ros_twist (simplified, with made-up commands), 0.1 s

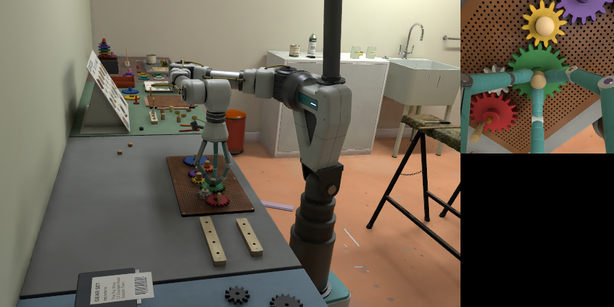R 382 -48 38, 0 0 -100, -99 -12 0, 12, tips 0 -12 198, 10 10 198, -10 6 197. Base. Camera 795 1098 625, -35 -86 -37, -93 35 6

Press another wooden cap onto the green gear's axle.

twist: {linear: {x: 0.001, y: 0.000, z: 0.030}, angular: {x: 0.00, y: 0.00, z: 0.00}}
gripper: {position: 0.006}
thumb: {thumb_x: 0.000, thumb_y: -0.081, thumb_z: 0.020}
index: {index_x: 0.090, index_y: 0.061, index_z: 0.030}
middle: {middle_x: -0.080, middle_y: 0.050, middle_z: 0.040}
cmd_vel: {linear: {x: 0.000, y: 0.000}, angular: {z: 0.00}}
